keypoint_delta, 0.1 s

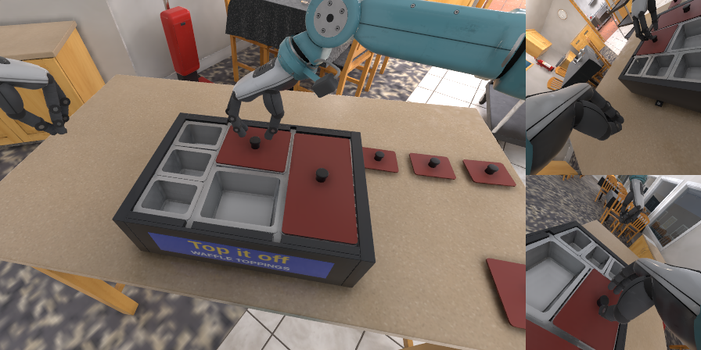R -14 309 366, -3 100 -3, -97 -2 23, 34, tips 15 22 124, 21 71 125, 4 72 125. L -350 272 335, 0 100 0, -57 0 -82, 0, tips 13 -41 123, 22 -48 125, 4 -51 125. Base. Head 0 50. Camera 458, 0 77 64, 100 0 0

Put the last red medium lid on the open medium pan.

R522464488496500501504500499t500500500i500500500m500499500 L500500500t501499499i501497500m500500500 B500500500 E501500
